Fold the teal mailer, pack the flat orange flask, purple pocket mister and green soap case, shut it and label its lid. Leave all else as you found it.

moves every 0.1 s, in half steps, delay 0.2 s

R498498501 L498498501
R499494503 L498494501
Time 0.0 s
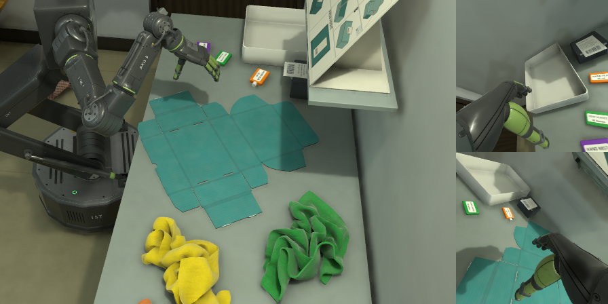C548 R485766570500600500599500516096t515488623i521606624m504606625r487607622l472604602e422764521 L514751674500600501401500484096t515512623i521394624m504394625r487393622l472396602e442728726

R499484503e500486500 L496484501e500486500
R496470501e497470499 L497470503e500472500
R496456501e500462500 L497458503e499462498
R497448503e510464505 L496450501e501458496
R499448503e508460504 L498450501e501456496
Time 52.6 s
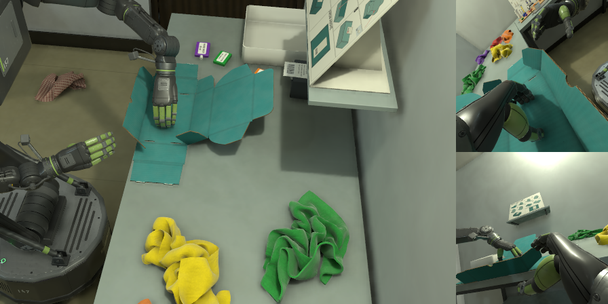C548 R414795531557524578570437468083t515498624i521596625m504596626r487596621l472597606e305784471 L458804564501600499504501600063t512496624i520419625m504417625r488414622l473412609e414750646

R534454577473462514500
R548458564474470516500
R552462556472476518500e663478474
R554462551468482524500
R552464545461488529500
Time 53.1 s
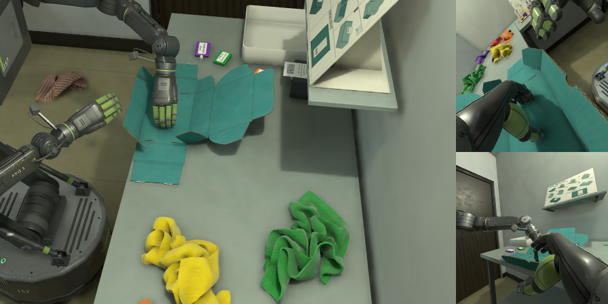C548 R415784555522547585581442511083t515498624i521596625m504596626r487596621l472597606e338781453 L458804564501600499504500600063t512496624i521419625m504417625r488414622l473412609e414750646

R540474524455502529500
R525488500454514527500
R517496488454520527500
R516498486454522527500
R518500485454524527500
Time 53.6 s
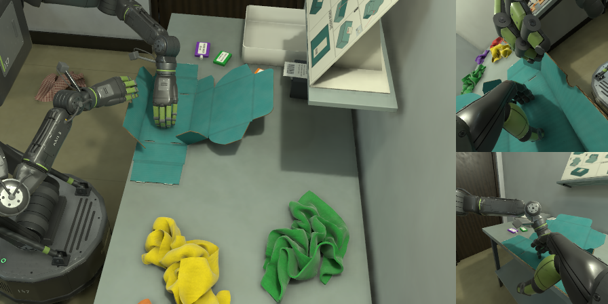C548 R426778562502577564592473529083t515498624i521596625m504596626r487596621l472597606e374774458 L458804564501600499504500600063t512496624i521419625m504417625r488414622l473412609e414750646

R518502485454524527500e584458557
R518502485454522527500
R517502483454522527500
R516502484454522527500e569436556
R514502486458522525500e566414542
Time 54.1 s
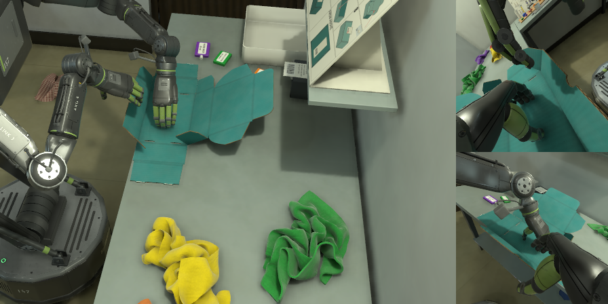C548 R430778557490596528599507513083t515498624i521596625m504596626r487596621l472597606e396765474 L458804564501600499504500600063t512496624i521419625m504417625r488414622l473412609e414750645

R511500490472514516500e540438524
R504500494489506506500e514476510
hold
hold
R507530508e501496497
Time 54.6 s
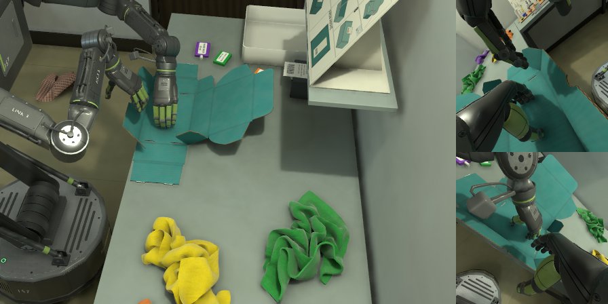C548 R432779554474597502596526493083t515498624i521596625m504596626r487596621l472597606e408750483 L458804564501600499504500600063t512496624i521419625m504417625r488414622l473412609e414750645

R516562520e499502504
R517572524e496518512
R519570523
R527558516
R541542513m501504499
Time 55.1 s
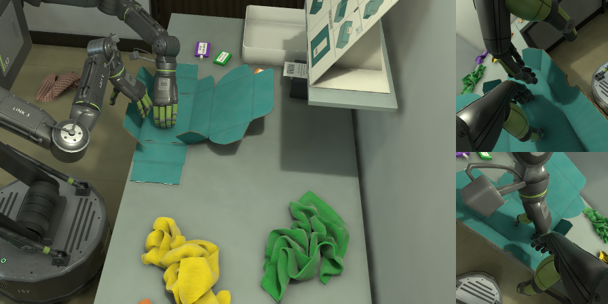C548 R435790558474597502596526493083t515498624i521596625m504596626r487596621l472597606e408751485 L458804564501600499504501600063t512496624i521419625m504417625r488414622l473412609e414750646

R553526505m501508498
R557510495m500510498 Lt502493501m499502501r500507500l500508500
R556510491m500511498r502505499 Lt499494500
R554516490m500513498 Lr500506500
R502500499500500500500t500504500i500497500m500512497r503505499l501498501 L502502499500500500500
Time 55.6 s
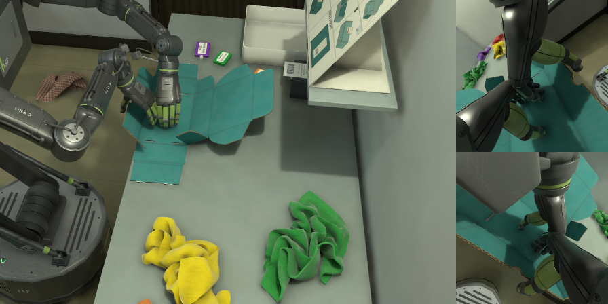C548 R441800561477597502597523492080t515498624i521596625m505589626r485592622l472597606e408755489 L460804565498600500500500600062t518494624i517417625m505415624r488416622l473414609e414750644

R497496499t500505501m499512497r503506498 L502502499
Rm498507498r504503499 L501504504
Rt500501500m499501500r501499500
Rm499499500r501499500
Rt500504500i500494500m499495501r500496500l500496502 Lt500503500m500496500r500493500l500493501
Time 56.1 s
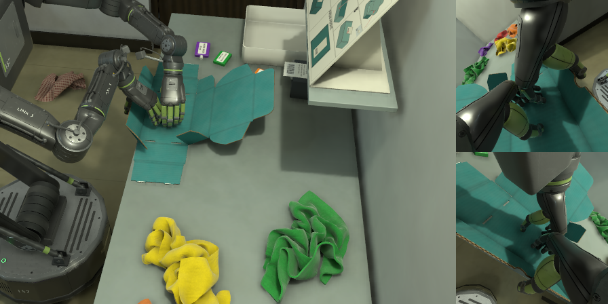C548 R443801561481598502598519491081t515500624i521593625m505599624r487596621l472595607e408756489 L462803565495600500496500600057t515489624i520414625m504418625r488421622l473420609e415749643

R492492496502500499500t500512500i500487500m499487501r500488500l500489502 L496492501i502500501l500494501
R482486498502498493500t500512500m499487501r500488500l500489502 L501478502m501495501r500494500
R480486498500498481500t500504500i500495500m500488500r500495500l500494500 L506468504m501498501l500498499
R482488502498496471500t500503500i500498500m500495500r500497500 L506468504
R485490501498496469500t500501500i500498500m500501500e499498492 L503480501500500500500i499500500m500501500
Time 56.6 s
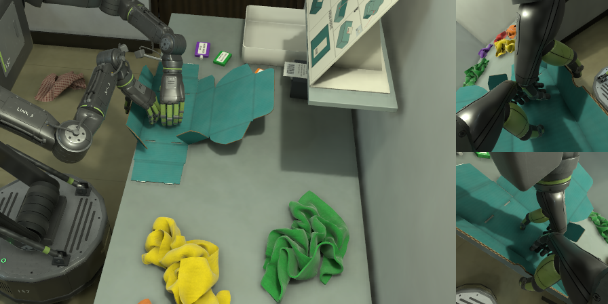C548 R441799561482598502598518492059t515510624i521582625m504587625r488584622l472584609e407756488 L462802565497600500498500600062t515491624i521414626m504414625r488415622l473414610e415749644

R487492500499496466500t500510499i500494500m500499500e500496494
R488492502499496466500t500502500i500498500
R486494503499496466500t500499500i500502500
R486494503499496466500i500503500 L497498499
R486494503499496466500
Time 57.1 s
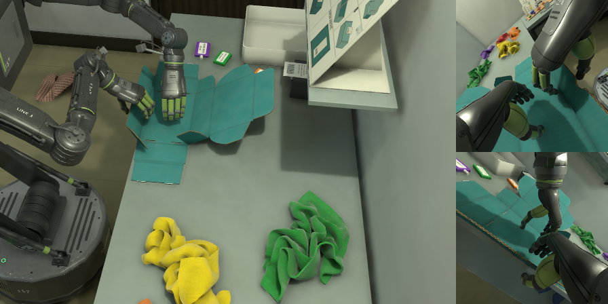C548 R439797562512599500599488495047t515517624i521577625m504581625r488581622l472583609e407756487 L463798566497600500498500600062t515492624i521414626m504414626r488414622l472412609e416747644

R486494503499496466500
R487496500499496468500
R492498501499498479500
R497498499
R499498498
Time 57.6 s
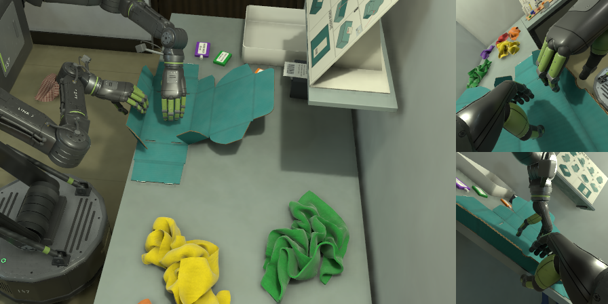C548 R437796563542591500591458500052t515514624i521580625m504581625r488581622l472583609e405759487 L463798566497600500498500600062t515492624i521414626m504414626r488414622l472412609e416747644

hold
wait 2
R497498497
R495496498
L497498497
hold
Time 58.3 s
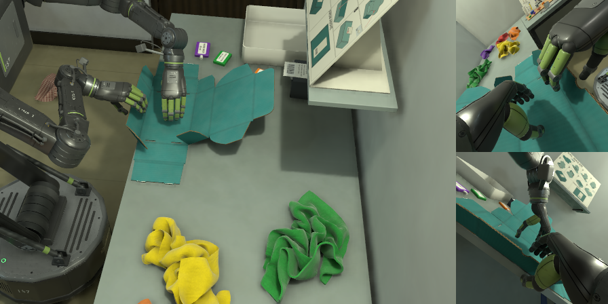C548 R437796563545589499589455500052t515514624i521580625m504581625r488581622l472583609e405759488 L463798566497600500498500600062t515492624i521414626m504414626r488414622l472412609e416747644

hold
hold
Rt500505500i500495500m500495500r500495500l500494500
hold
Rt500505500i500495500m500495500r500495500l500495500
Rt500504500i500495500m500495500r500495500l500495500
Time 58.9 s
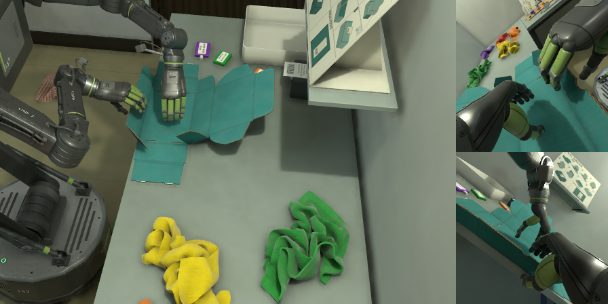C548 R437795563545589499589455500047t515516624i521577625m504578625r488579622l472579609e405759488 L463798566497600500498500600062t515492624i521414626m504414626r488414622l472412609e416747644

Rt500504500i500495500m500495500r500495500l500495500
Rt500504500i500495500m500495500r500495500l500495500
Rt500504500i500495500m500495500r500495500l500495500
Rt500504500i500495500m500495500r500495500l500495500
Rt500504500i500495500m500495500r500495500l500495500
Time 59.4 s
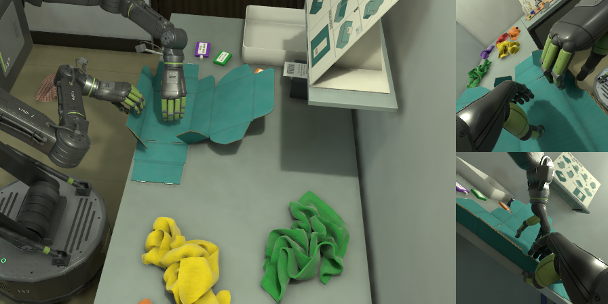C548 R437795563545589499589455500033t515522624i521569625m504570625r488571622l472571609e405759488 L463798566497600500498500600062t515492624i521414626m504414626r488414622l472412609e416747644

Rt499504500i500495500m500495500r500495500l500495500
Rt499504500i500495500m500495500r500495500l501495500
Rt500505500i500495500m500495500r500495500l501495500
Rt500505500i500495500m500495500r500495500l500495500
Rt500505500i500495500m500495500r500495500l500495500
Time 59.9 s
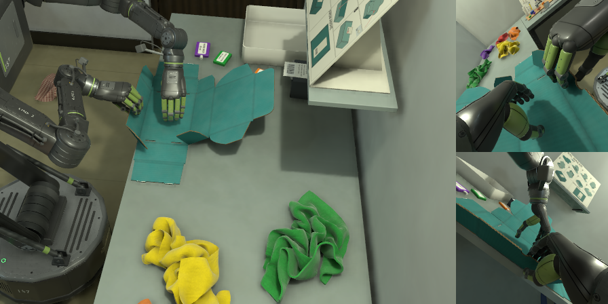C548 R437795563545589499589455500019t515528624i521561625m504562625r488563622l472563609e405759488 L463798566497600500498500600062t515492624i521414626m504414626r488414622l472412609e416747644

Rt500505500i500495500m500495500r500494500l500495500
Rt500505500i500494500m500495500r500494500l500495500
Rt500505500i500494500m500495500r500494500l500495500
Rt500505500m500495500
Ri500498499m500497500
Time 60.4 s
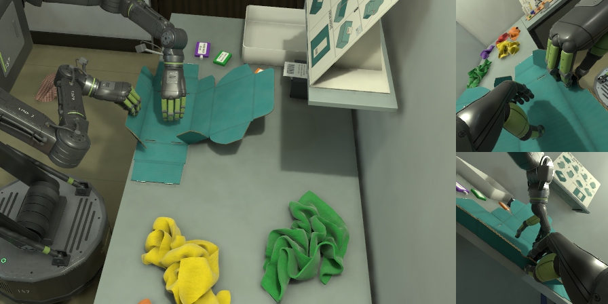C548 R437795563545589499589455500003t515536624i521554626m504554625r488554622l472555609e405759488 L463798566497600500498500600062t515492624i521414626m504414626r488414622l472412609e416747644

Rt501508497i499494497m500499498r500495500l500496500
Rt502517493i499490495m500497497
Rt502523490i499486495m500495497r500496498
Ri499487495r501495497
R494498489502500499500e501494491 L495500498499502498500
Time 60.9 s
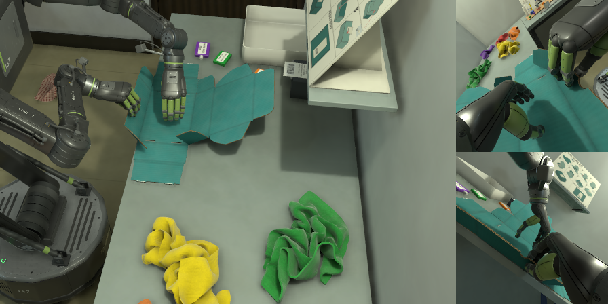C548 R437795563545589499589455500000t515538624i521552625m504551624r487549623l472550609e405759488 L463798566497600500498500600062t515492624i521414626m504414626r488414622l472412609e416747644

R484498474i497487494r501496498e498492475 L485508493501508496500
R477498459 L476514487500512494500
R474498456500502500500 L475514483500512494500
R474500456 L479512488501510496500
R476498457 L487506494
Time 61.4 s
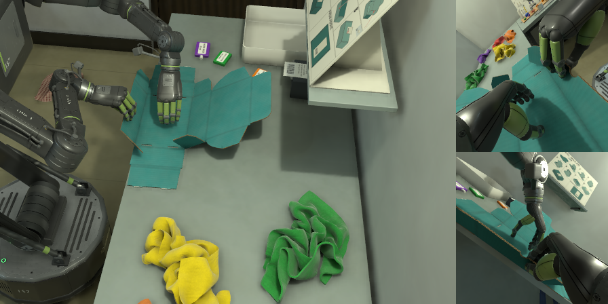C548 R434795557545589500589455500000t515538624i520551626m504551625r487549622l472549609e404758483 L460800564500600500504500600062t515492624i521414626m504414626r488414622l472412609e415748644

R476498457e486494460
R476500457500502500500e487492462
R481498464
R489498481
hold
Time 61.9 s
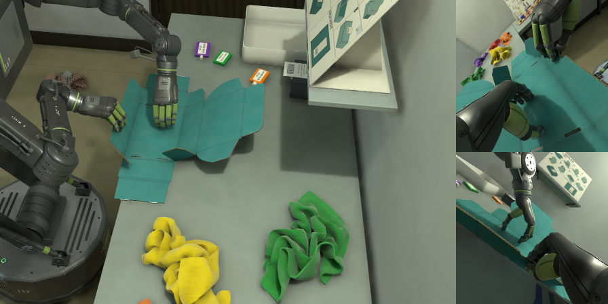C548 R427795545546589499589454499000t515538624i520551626m504551625r487549622l472549609e400758472 L458802563501600500508500600062t515492624i521414626m504414626r488414622l472412609e415749644

hold
hold
hold
Rt501512495i500493497m500498499r500498499 L499506498
Rt500501500i500499500m500499500r500499500 L499516498
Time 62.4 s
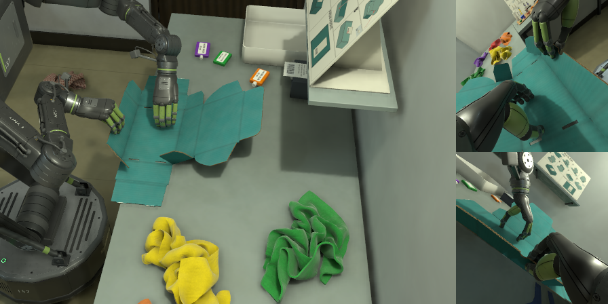C548 R427795544545589499589455498000t515538624i520551626m504551625r487549622l472549609e399757470 L458802563501600500508500600062t515492624i521414626m504414626r488414622l472412609e415749644

Rt500498500i500502500m500502500r500502500l500502500 L499522498
Rt500497500i500505500m500504500r500504500l500504500 L500520500
Rt500492500i500511500m500507499r500512500l500510500 L500530500502502499500
R500500500t500480500i500519500m500519501r500520500l500524500 L500538500m499499500
Ri500520500m500522501r500524500l499522501
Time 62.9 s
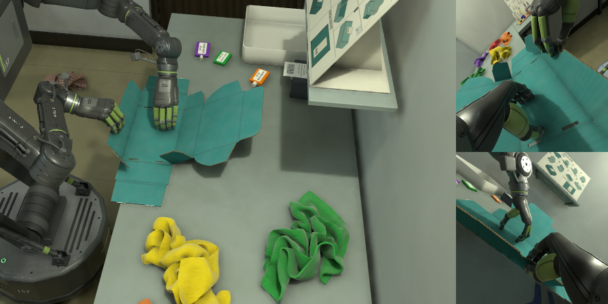C548 R426795544546589499589454498004t515535624i521555626m504554625r487552622l472552609e399757470 L459804562502600499508501600062t515492624i521416626m505415625r488414622l472412609e415751643

Rr501516499 L499540504i499497500
Rr501508499l501509499 Li499496499
Rm500503500 Lt498496501i499495500
Rr500501500
L498538507t497495501i499494501m500498501
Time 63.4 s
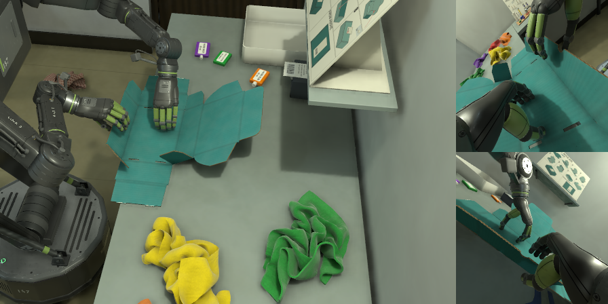C548 R426795544546589499589454498046t515516624i521577626m503577625r488578621l472578610e399757470 L459804561502600499509501600063t516495624i521417625m504415625r488414622l472412609e415751642

hold
Lt497495500i499494500
Lt497495500i499494500
Li498493500
Lt496494500
hold
R506502498
R508504497 Li499494500m500500501
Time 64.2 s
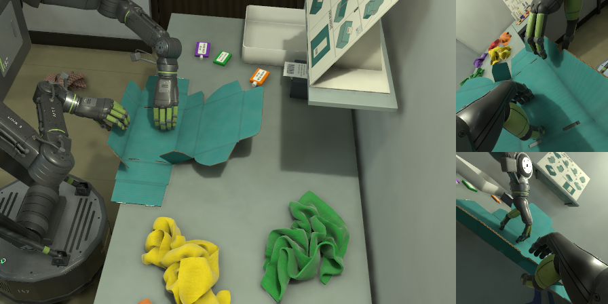C548 R426795544546589499589454498047t515516624i521577626m503578625r488578621l472580609e399757470 L459804562502600499509500600064t516493624i521415625m504414625r488414622l472412609e415751642

R508502497 Lt496494500
hold
Lt495494500
Lt495493500i500495500
R506496498499500504500t500495500i500506500m501505500r500506500l500505500 Lm500501501
R511474494500498523500t500483500i500518500m501517500r500516500l501512499 Li500496500
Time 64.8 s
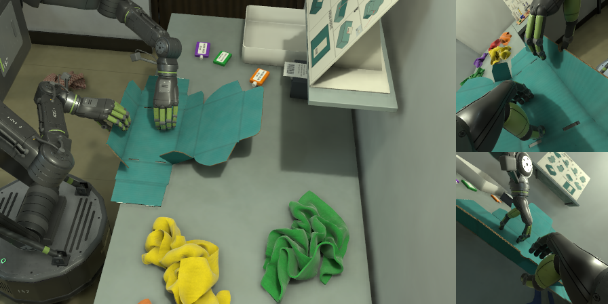C548 R427795544546589499589454498047t515516624i521577626m503578625r488578621l472580609e399757470 L459804562502600499508500600064t516493624i520413625m504414625r488414622l472412609e415751642

R515450488498494543500t500480500i500519500m500521500r500521501l500517496
R517436475499488551500t500483500m500516500r500516500e507424453 Lt494493500
R518438455497484552500i500508499l500507497
R520448425496480548500 Lt494492500i501497500
R522460399497476539500l500502499
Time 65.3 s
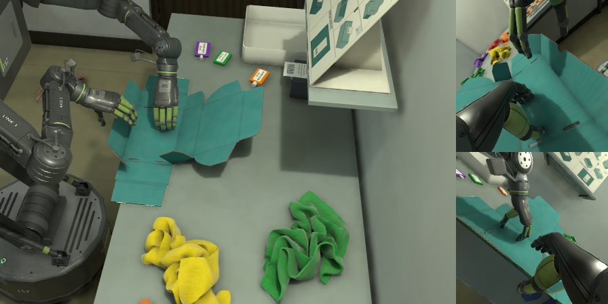C548 R428786541521598500598479503087t515495625i521597626m504599626r488599622l472597606e401747464 L459804562502600499508501600064t516493624i520413626m504414625r488414622l472412609e415751642

R509482387500474523500
R494506386502474506500 Lt493491499
R479528387504476492500 Li501497500m500501501
R471542394506480481500
R467552425509488471500 Li501498500
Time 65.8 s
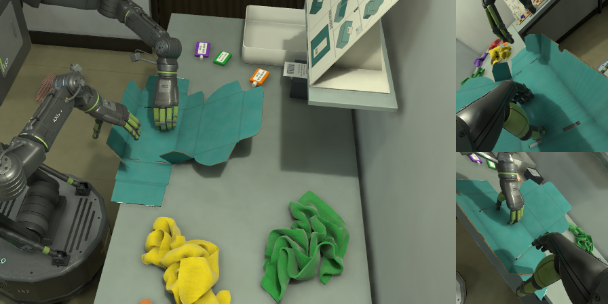C548 R429778515494600499597506525094t515492624i521601625m504601626r488601622l472601604e380733438 L459804562502600499508500600064t516493624i521414625m504414625r488414622l472412609e415751643

R468558458510494467500 Lt492490500m499501501
R472558482510498469500
R476550498512502473500
R481544507510504475500 Lt497493500
R482544510508504476500
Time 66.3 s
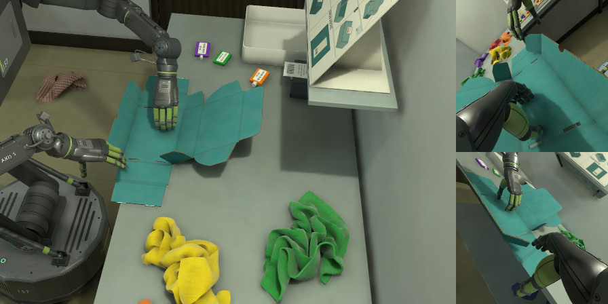C548 R421792497519598506592480534094t515492624i521601625m504601626r488601622l472601604e346730426 L459804561503600499508501600060t512490624i521414625m504415625r488414622l472412609e415751643

R488548515508502480500 Lt499496500
R495546523505502485500e501548508 Lt500497500
R514522523501506497500 Lt501498500
R530494519497508510500 Lt502499501m499499501
R537480521495510515500 Lt502500501
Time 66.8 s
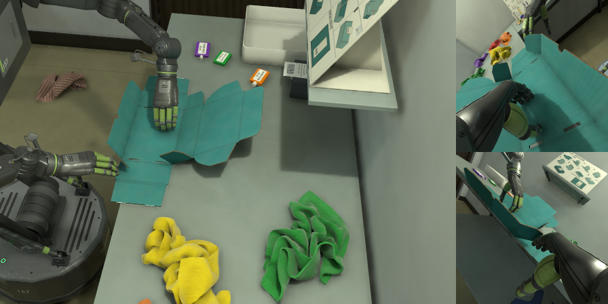C548 R417804501538591513586459530094t515492624i521601625m504601626r488601622l472601604e343738427 L459804561503600499508500600058t511488624i521414625m504415625r488414622l472412609e415751642

R534478524494512519500 Lt503500501
R530478525495512521500 Lt503501501
R526478527495512521500 Lt504502501m499498501
R517486519496508514500
Lt505503501i499497500
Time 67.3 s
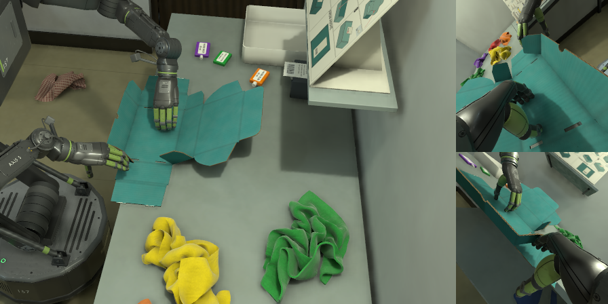C548 R424801506527596507594473522093t515492624i521601625m504601626r488601622l472601604e354745431 L459804561503600499509500600058t512488624i522415625m504415625r488414622l472412609e415751642

R503500503499500503500i501500500 Lt505504500
hold
R503500501500500500500 Lt506504500i499496500
Ri501501500 Lt506504501m500497501
Lt507505501
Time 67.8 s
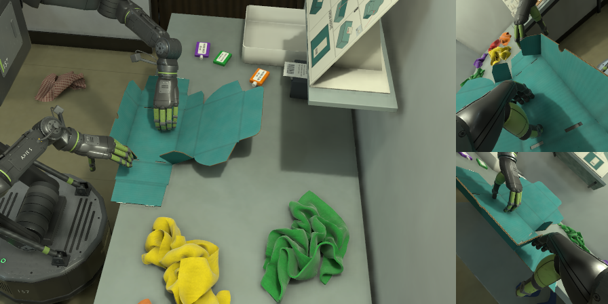C548 R425799508520598504596479519093t515492624i521601625m504601626r488601622l472601604e360746433 L459804561503600499509500600059t513489624i522415625m503415625r488414622l472412609e415751642

hold
Lt507506500m500497500
R503500503 Li499497500
R502500506 Lt508507500
hold
Ri500500501 Lt508507501
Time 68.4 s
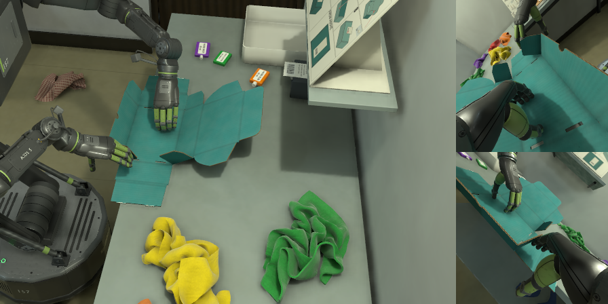C548 R425799508520598504596479518094t515492624i521601625m504601626r488601622l472601604e360746433 L459804561503600499509500600060t513490624i521414625m504414625r488414622l472412609e415751642

Lt509508501
Lm500499501
R506496511499504504500 Li499497500
R512488528497510516500i500502499 Lt509509500m500500501
R515484541495514523500
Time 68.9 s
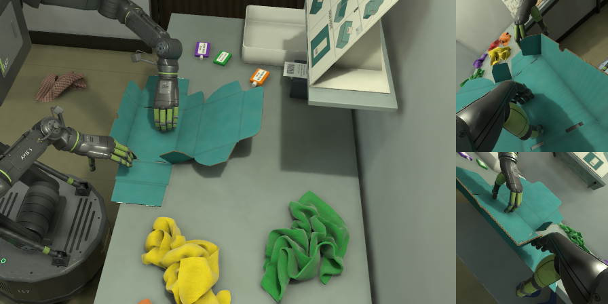C548 R425799508520598504596479518093t515492624i521600626m504601626r488601622l472601604e360747433 L460804561503600500509500600061t514490624i521414625m504413625r488414622l472412609e415751642

R515484548496514525500i500504499 Lt510509500
R509488550496512525500i500507498
R504490547498512524500e571508551 Li499498500
R500492547498512524500i501503498
R493494547498512524500i501500499 Lt510509500m499499501
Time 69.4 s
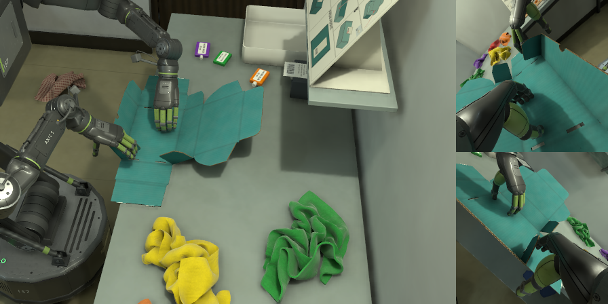C548 R427796518502600501600498507094t515492624i520601626m504601626r488601622l472601604e377753444 L460804560503600500509500600062t514491624i521414625m504414625r488414622l472412609e415751642

R492498539500508517500i501499499
R497498520501504508500i501499500 Li500499500
hold
Ri501498501
hold
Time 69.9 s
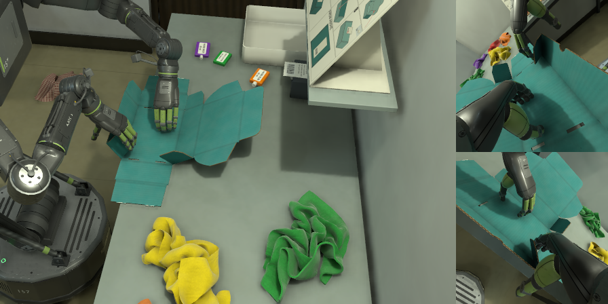C548 R425795528484599501599516498095t515492624i521603624m504601626r488601622l472601604e390755455 L460804560503600500510500600062t514491624i520413625m504414625r488414622l472412609e415751641

R503500490500496494500t500510500i500495501m500490500r500490500l500496502 Li501500500m498499500
R510502467500490481500t500512500i500496501m500489500r500488500l500495503 Lt511509499
R511506447501486472500t500510500m500489500r500489500l500494503
R504510439501484468500t500510500m500488500r500488500l500492503
R494512441503482467500t500511500m500488500r500488500l500489502 Lt507506500
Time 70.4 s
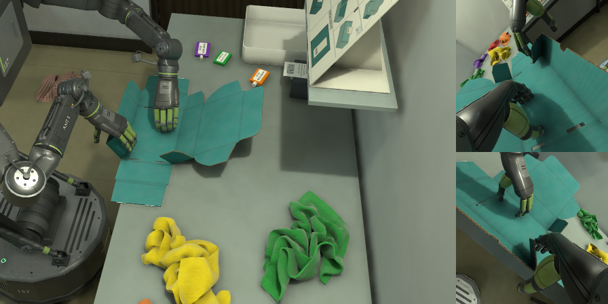C548 R426795525491600500600509502080t515501625i521600625m504593626r488593622l472598606e386754451 L460804560503600500509500600063t515491624i521413625m503414625r488414622l472412609e415751641

R487516445504480469500t500510499m500489499r500489500l500489501 Lt505504500i501501501m500500501
R472512444506486475500t500508499m500494499r500495500l500492500 Lt503502501i501502501
R448494436512496485500t500501500i500496501m500499500r500504500l500499500 Lt501500501
R443488440522508490500t501510499i499489501m500497500r500504500l500501500 Lt500499501
R464500464536516489500t500502500i500491500m500499500r500498500l500496500 Lt499498500i501503500m501501501
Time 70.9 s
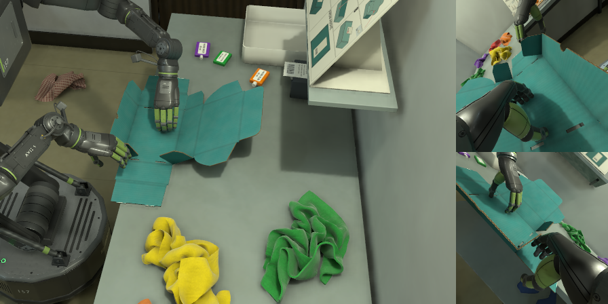C548 R424798508519598504597480517057t515516624i521599625m504576625r488577622l472582609e360747433 L460804561503600499509501600070t521498624i521413625m503414625r488414622l472412609e415751642

R485512486547520488500i500492499 Lt498497500
R494518494548522487500i500492499 Lt497496500
R494520494550522486500i500489499 Lt496494501
R494520494550522485500t500504500i500498500m500498500 Lt495493501i501504501m501502501
R492520496550520485500t501517497i500495500m500495499e495520504 Lt494492500
